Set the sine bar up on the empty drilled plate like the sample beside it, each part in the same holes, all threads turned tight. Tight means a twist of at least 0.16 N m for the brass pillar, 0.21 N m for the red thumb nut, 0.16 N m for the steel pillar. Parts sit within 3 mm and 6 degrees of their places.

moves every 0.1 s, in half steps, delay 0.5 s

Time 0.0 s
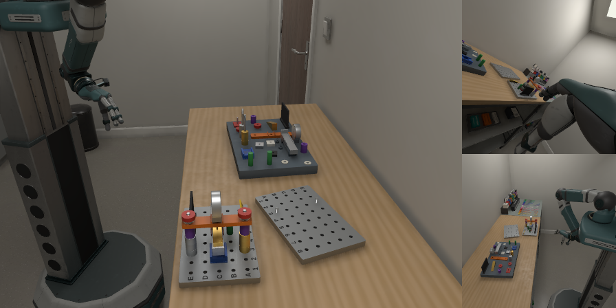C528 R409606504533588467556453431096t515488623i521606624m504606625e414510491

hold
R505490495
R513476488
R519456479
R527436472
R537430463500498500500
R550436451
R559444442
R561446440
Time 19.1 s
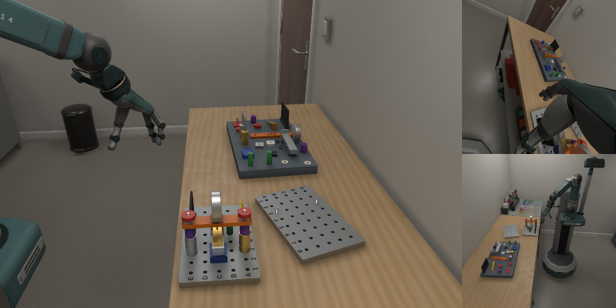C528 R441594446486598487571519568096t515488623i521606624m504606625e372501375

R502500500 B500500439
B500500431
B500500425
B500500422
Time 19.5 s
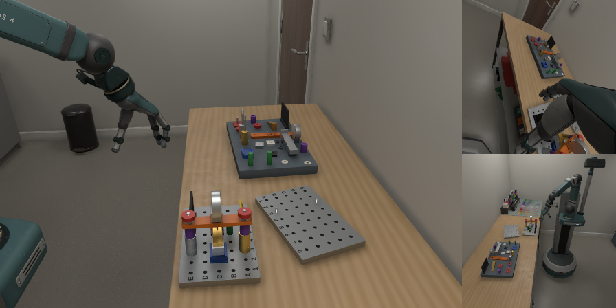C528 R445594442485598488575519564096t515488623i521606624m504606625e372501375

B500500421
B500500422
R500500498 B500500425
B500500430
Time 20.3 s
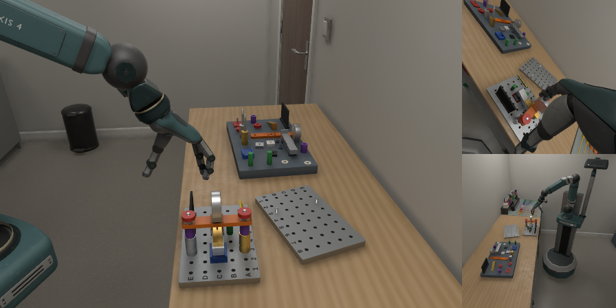C528 R471594407482598494594519528096t515488623i521606624m504606625e377501376

R500500500 B500500482
hold
R501500502
hold
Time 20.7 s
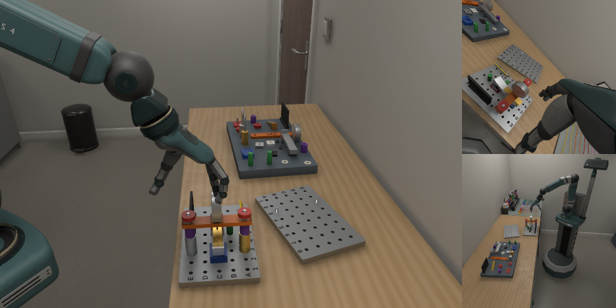C528 R478594390481598498598519511096t515488623i521606624m504606625e379501375

R500500500
hold
hold
E496499
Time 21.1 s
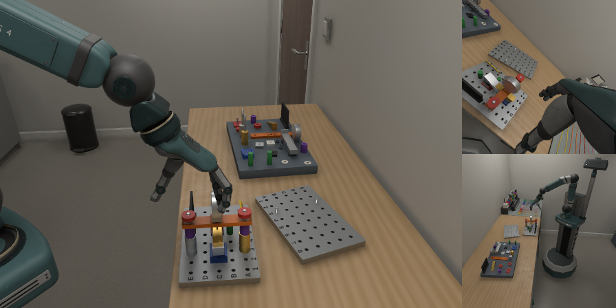C528 R479594385481598499598519506096t515488623i521606624m504606625e380501375

E478492
E448481
E414469
E384458
E367452
E365452
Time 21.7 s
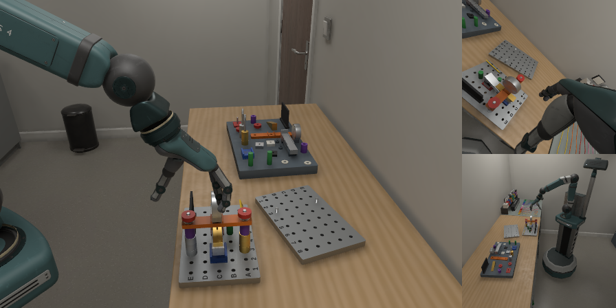C528 R479594386481598499598519506096t515488623i521606624m504606625e380501375

E378456
E406466
E442479
hold
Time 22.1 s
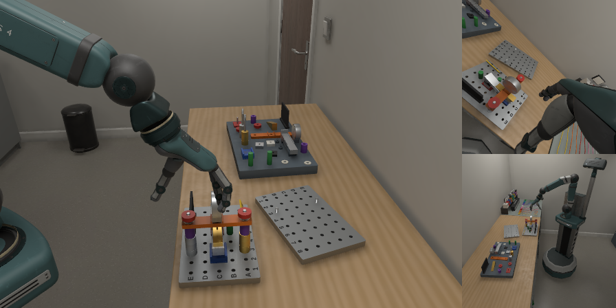C528 R479594386481598499598519506096t515488623i521606624m504606625e380501375

hold
hold
hold
hold
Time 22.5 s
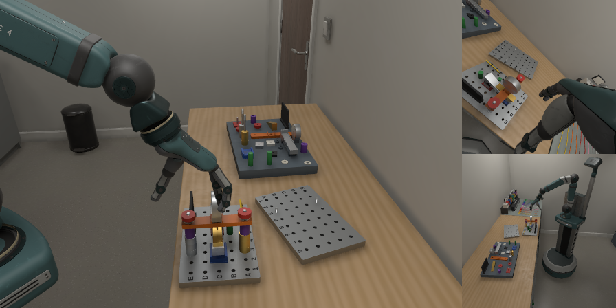C528 R479594386481598499598519506096t515488623i521606624m504606625e380501375

hold
R513504506500498500500
R531512511
R554520519500496500500
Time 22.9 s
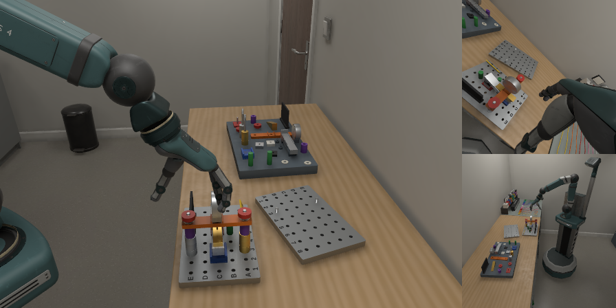C528 R479594386481598499598519506096t515488623i521606624m504606625e380501375

R571524526500494500500
R584530532500494500500
R593536538500494498500
R601538539500494498500
R603536539500494498500
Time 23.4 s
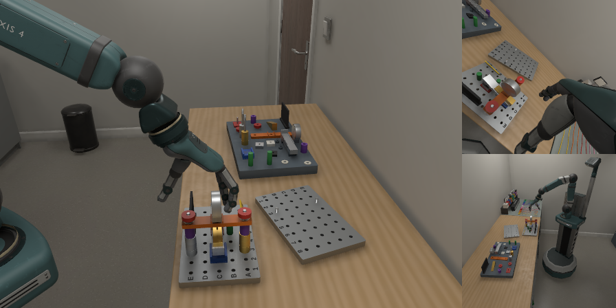C528 R483596387481598499598520508096t515488623i521606624m504606625e384501375

R601536539500494498500
R599536539500496498500
R601536539500496498500
R601536539500496498500
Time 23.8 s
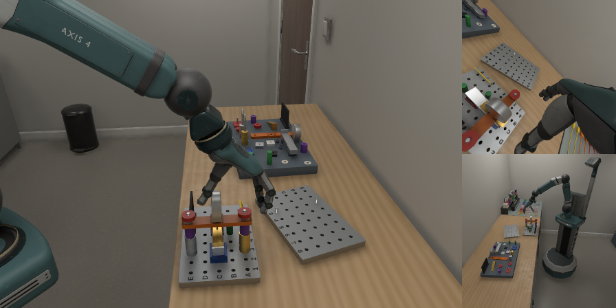C528 R501602394480598498597520512096t515488623i521606624m504606625e403503378

R601538539500496498500
R601538539
R601540539500498498500
R597540536500498498500
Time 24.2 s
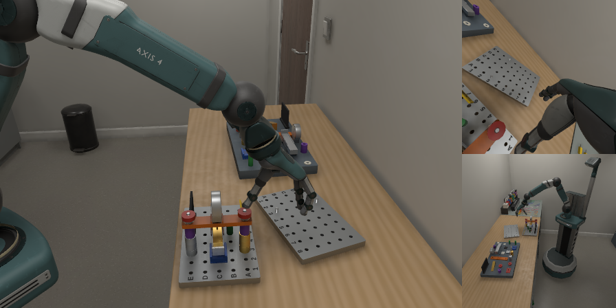C528 R523610402480598497597520516096t515488623i521606624m504606625e425511382

R584544532501498496500
R569546526501498496500
R542544517
R519540507
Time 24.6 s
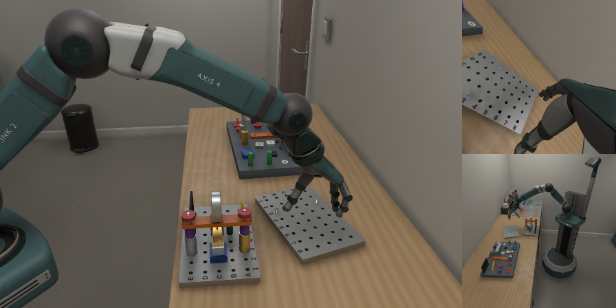C528 R544618410480598496596520518096t515488623i521606624m504606625e444526387

R506526501
R502514500
R500506500
hold
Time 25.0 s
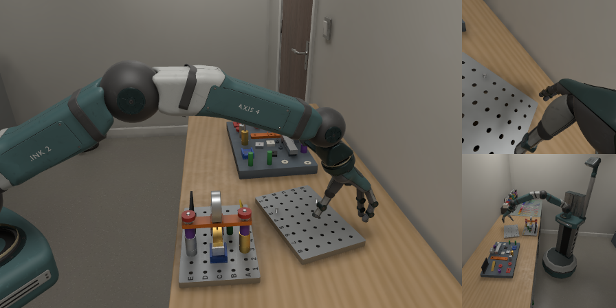C528 R560628416481598496596520520096t515488623i521606624m504606625e459545391

hold
R500500500
hold
hold
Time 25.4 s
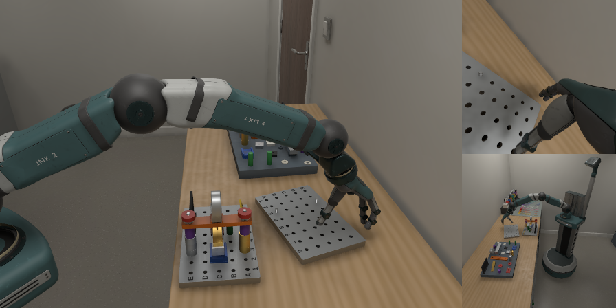C528 R562633417481598496596519520096t515488623i521606624m504606625e461551392

hold
R505510505
R510522512500498500500
R509534510
R503540505
R500536500
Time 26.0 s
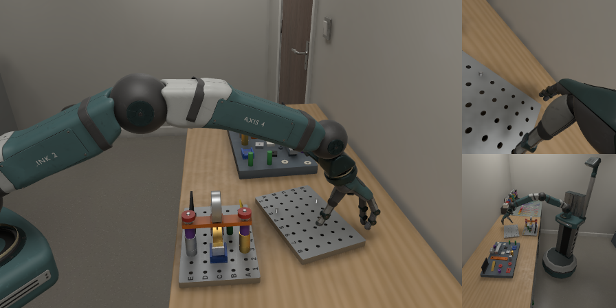C528 R562633417482598496596519520096t515488623i521606624m504606625e461551392

R500528500
hold
hold
hold
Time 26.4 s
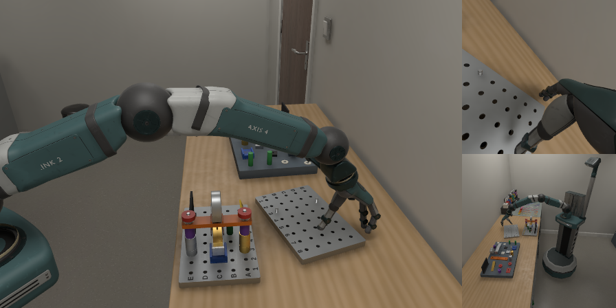C528 R563638418481598496596519521096t515488623i521606624m504606625e463555392

R492502497
R487502496
R485500491
R486500489
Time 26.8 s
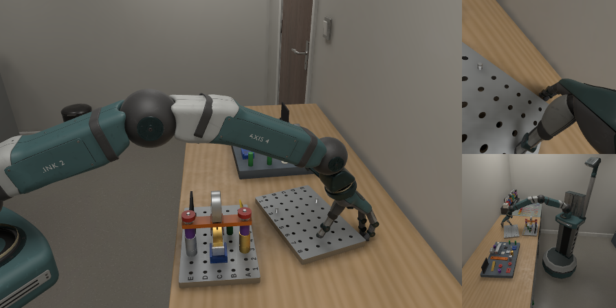C528 R563643418482598496596519521096t515488623i521606624m504606625e464558393

R486500488500502502500
R484500485
R483502483i499495502m499494501
R481502481500504500500i498492503m498491502
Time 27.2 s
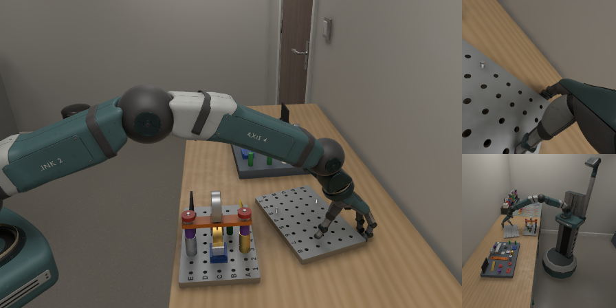C528 R562643418482598496596519521096t515488623i521606624m504607625e463556392

R477502478i497489504m498488503
R476500474i497486505m497485503
R474500471499504504500i496483507m497482504
R474500471i496480507m496479504
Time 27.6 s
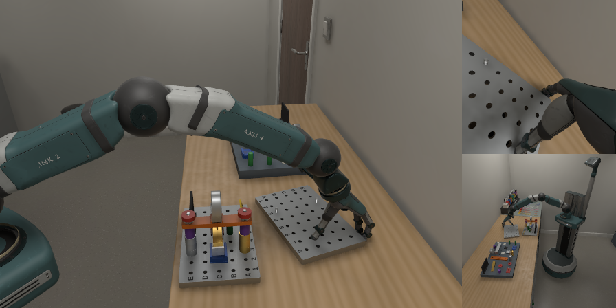C528 R560643416482598496596519521096t515488623i523613621m506614624e462552392

R472500473i495478508m496476504
R470502473502506502500i495475508m496475504
R470502473i496474508m497473503
R468502472i497473508m497473503
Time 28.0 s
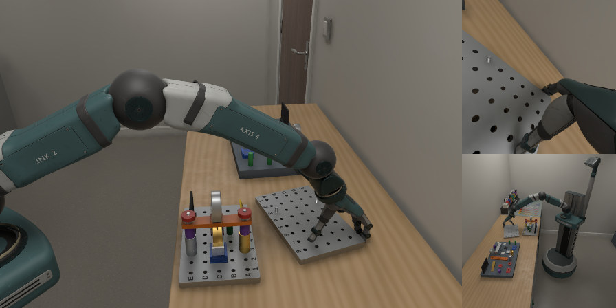C528 R558643415483598496596518520096t515488623i524617619m506618622e461549391

R468502474i497472508m497473502
R468502474499504504500i497472507m498474502
R467502476i498473507m499475501
R465502476i499474506m499477501
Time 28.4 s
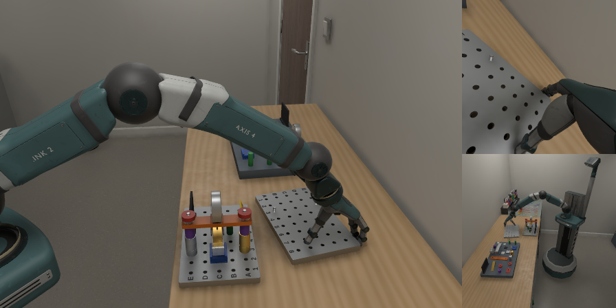C528 R555643413483598496597518519096t515488623i522614621m505614624e459546390

R465502476499504504500i499474506
R467502478m500479500
R472504483m500481500
Ri500477505m501483500
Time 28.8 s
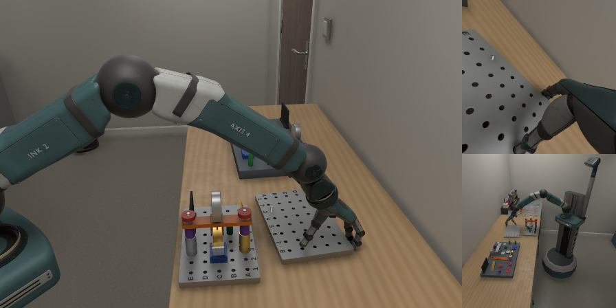C528 R552643410483598497597518518096t515488623i520608623m503607625e457543389

Ri500479504m501486500
R483504491i500481504m501488500
R489504492m501490500
R497504493i500484503m501492500
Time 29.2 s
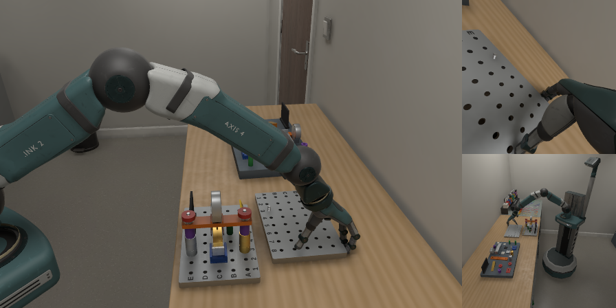C528 R549643408483598497597517517096t515488623i520604625m502601626e456540388

R503504494i500486503m501495500
R507504495i500489502m501498500
R509502495i500492502m501501500
R507502495i500496501m500507500
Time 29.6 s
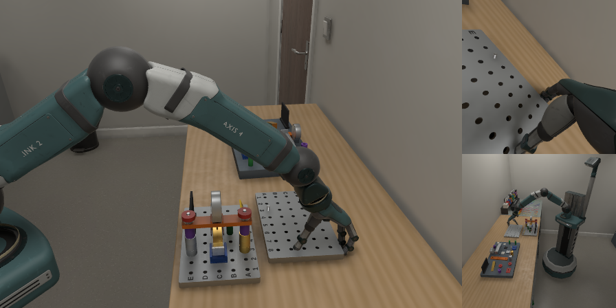C528 R549643408483598497597518517096t515488623i520601626m503598626e456539388

R505502497i499500500m500510499
Ri500504499m500509499
Ri500507498m500507499
Ri500511497m500505499
